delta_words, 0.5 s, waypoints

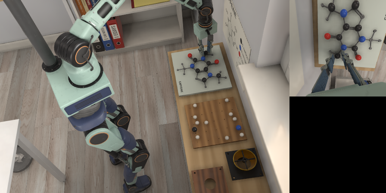R 116 1208 1091, 0 100 0, -91 0 -42, 30. Base. Camera 1260, -13 81 57, 99 16 0

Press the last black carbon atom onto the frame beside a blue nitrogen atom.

R left 5 up 25 near 20 tipaway 0 B500501500
